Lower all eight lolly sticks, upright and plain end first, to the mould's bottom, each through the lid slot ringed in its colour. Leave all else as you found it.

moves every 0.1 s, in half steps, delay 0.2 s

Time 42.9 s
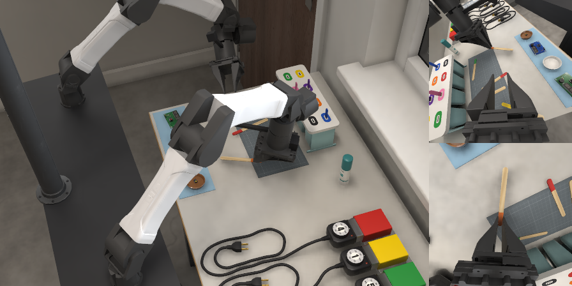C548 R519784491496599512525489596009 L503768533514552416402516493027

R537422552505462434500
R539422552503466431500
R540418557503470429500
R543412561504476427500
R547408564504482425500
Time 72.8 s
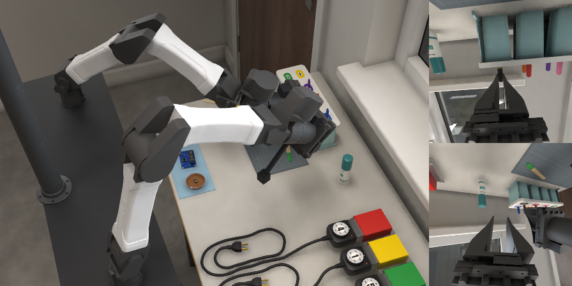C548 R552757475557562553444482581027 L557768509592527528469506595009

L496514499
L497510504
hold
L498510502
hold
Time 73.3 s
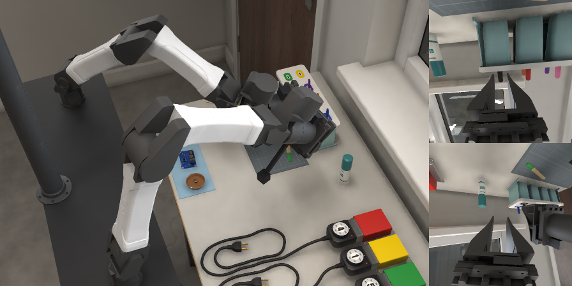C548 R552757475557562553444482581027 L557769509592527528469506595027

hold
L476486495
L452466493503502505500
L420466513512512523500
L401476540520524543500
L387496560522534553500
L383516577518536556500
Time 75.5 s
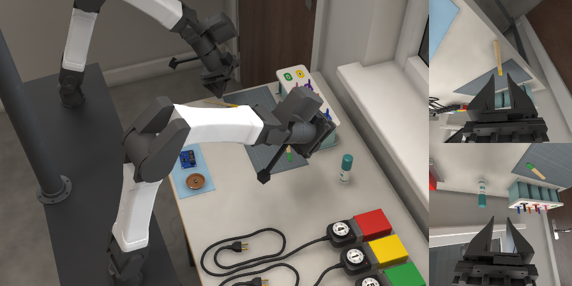C548 R552757475558562553444482581027 L496786549545588484527503596027

L494536499
L496532501500502502496
L498526500
L500522498
L498522502
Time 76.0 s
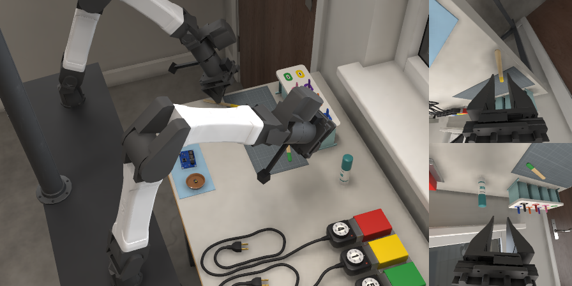C548 R552757475557562553444482581027 L495791548544588484528503596027

L496522497
L496518497
L498512500498500500496
hold
L498514498500500502496
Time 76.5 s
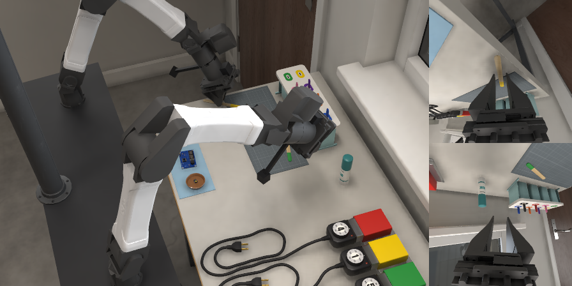C548 R552757475557562553444482581027 L495794549544588484528503596023

hold
L498512502500500502496
hold
L496514499500500502497
hold
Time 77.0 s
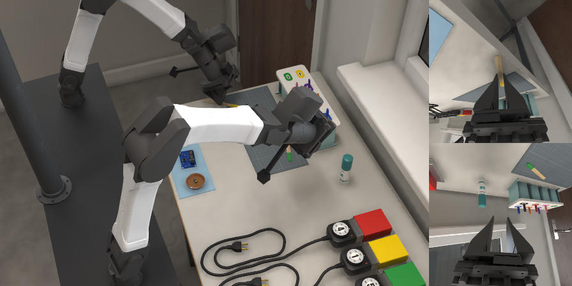C548 R552757475557562553444482581027 L496794548544588484528504596011

L496514497
hold
L496512501500500502497
L496512501500500502506
hold
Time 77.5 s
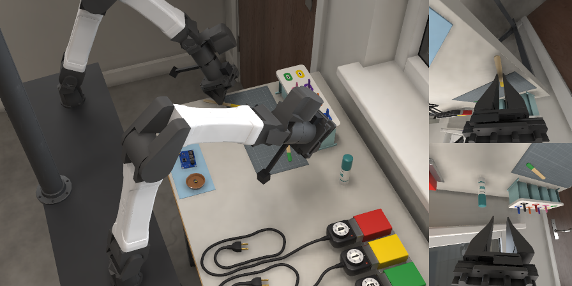C548 R552757475557562553444482581027 L496794548545588483528504596009

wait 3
L493492495500506502490
L490472488500516502500
L482462468500538502500
L480462447500558498500
L478470433499572496500
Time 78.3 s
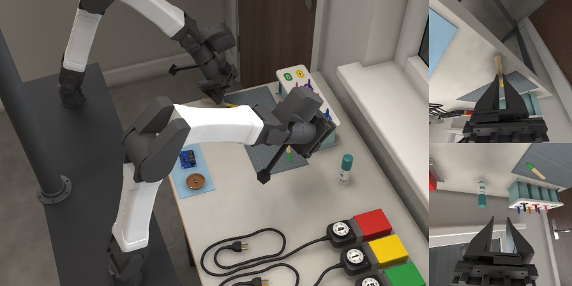C548 R552757475557562553444482581027 L494793548543589482532504595009

L477478430499574496500
L475490430498574498500
L474502434500572500500
L482510448500562500500
L488520465500548500500
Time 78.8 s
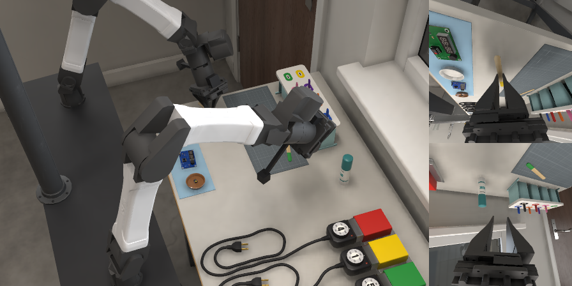C548 R552757475558562553444482581027 L487788532525588461579504561009

L493524482500528500500
L495526493
L498522498
L498522498500500502518
L497516493500502502500
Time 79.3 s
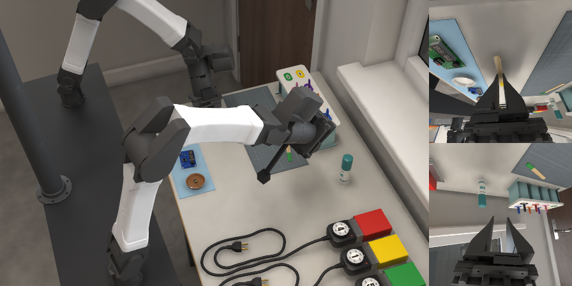C548 R552757475557562553444482581027 L486792527514589456593503537009

hold
hold
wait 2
L497484495505500505500
L500462490514500511500
L506456479533498519500
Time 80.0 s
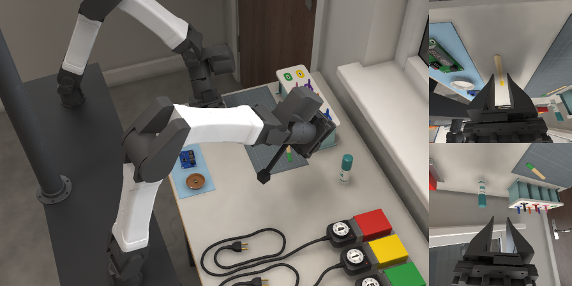C548 R552757475557562553444482581027 L486794527514589456593503537027

L514464470554498527500
L517478465568500527500
L513488464573502524500
L505498473564502518500
L501508482549502511500
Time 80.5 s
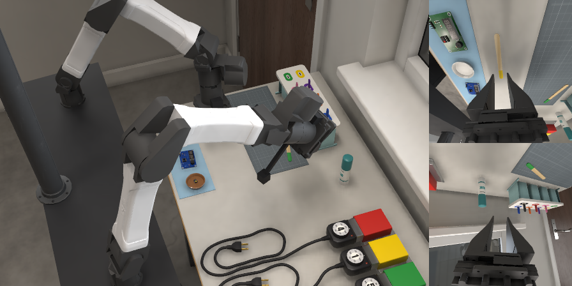C548 R552757475557562554444482581027 L488786522500599485592506539027

L500510490527502507500
L499506494512502502500
hold
hold
L498516502
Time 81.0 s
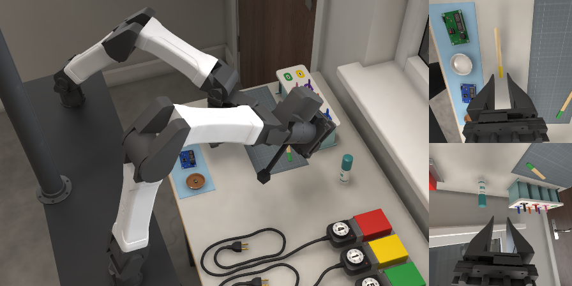C548 R552757475557562553444482581027 L489787518492598519592500539027

L498528500
L496534499
L494530499502500502496
L496528501
L498526502500500500496
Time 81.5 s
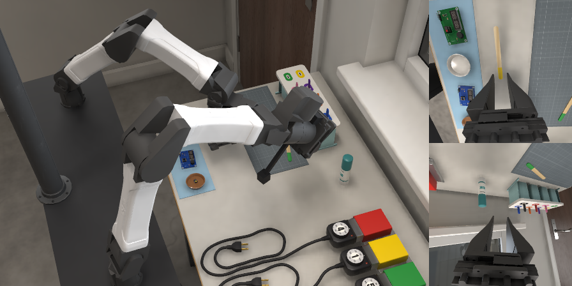C548 R552757475557562553444482581027 L489789517492598518592500539027

L498524500500500500500
L496524497502500502496
hold
L498516502500500500496
L498516500500500500500
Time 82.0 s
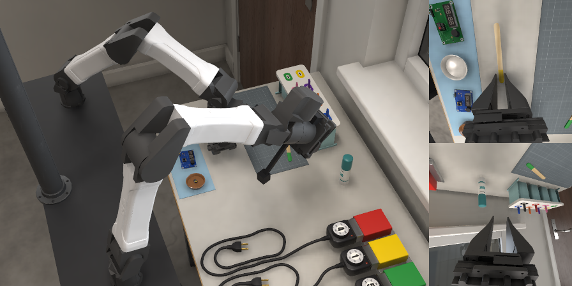C548 R552757475558562553444482581027 L489794517492598519592500539016

L498518500500500500497
hold
L500516500502500500497
hold
L502516500500500500500
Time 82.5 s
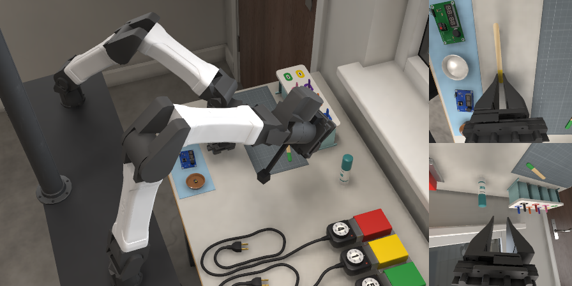C548 R552757475558562553444482581027 L488794517492598518592500540009

hold
hold
R491514513494484501500 L506490501499496496500
R484534530485468501500 L515460507497490485500
R480556543477450502500 L534434515495476464500
R475568554473436501500 L554416527490464447500
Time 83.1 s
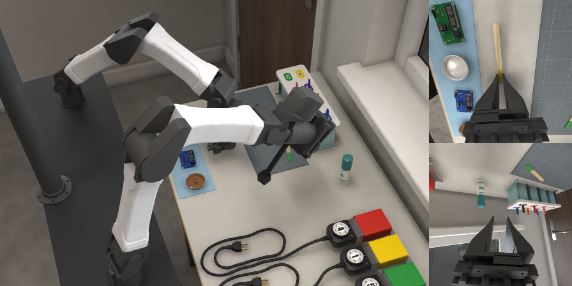C548 R551758476554563555440484578027 L489793518492598519591499541009

R470576559475426501500 L567412535488454437500
R470576559480424500500 L569418542486452434500
R470578561484424499500 L567426543484452436500
R470576561488426498500 L565432543481454439500
R473568554494436497500 L565432543479456439500
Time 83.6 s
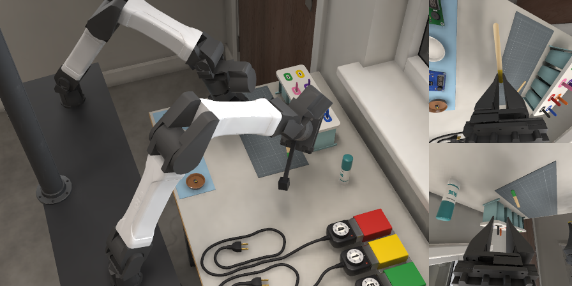C548 R545774488523574563408495539027 L502776525530594514567469568009

R476556542498450498500 L567430543477456439500
R485536526498472500500 L567428543475456438500
L569428544474456436500
R497506506500496500500 L567430543471460437500
L567434545469462437500
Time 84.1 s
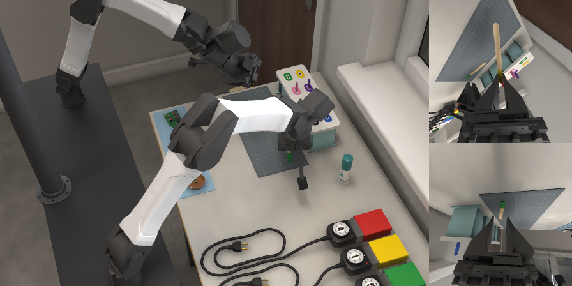C548 R541786498499577564400499500027 L518761534567572516520462590009

R495504503 L571436546465464436500
L574440549464468434500
L582450550465472436500
L587466553470478443500
L578498550480486466500
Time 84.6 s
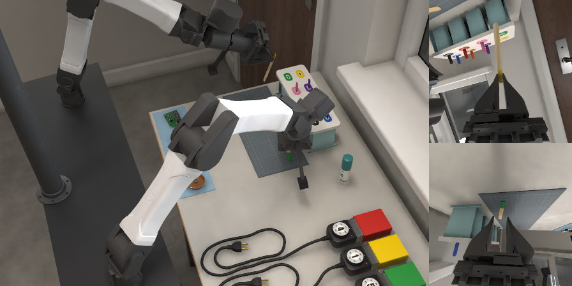C548 R541786498499577564400499500027 L532748543588541523482485597009

L565518543
L542518526
hold
hold
hold
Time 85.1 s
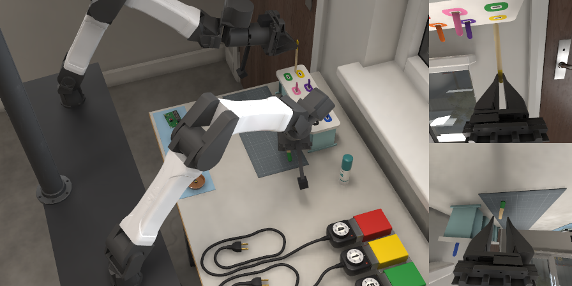C548 R541786498499577564400499500027 L549746553594521528470505595009

L510512510
L515524517498500502500
L513530517
L510526510
L511520504
L509524504
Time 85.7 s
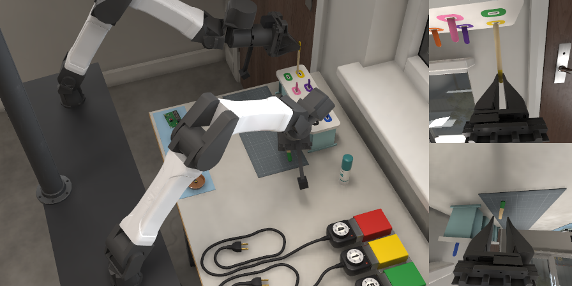C548 R541786498499577564400499500027 L551749555593521528470506595009

L506528503
L504530503
L504522503
hold
hold
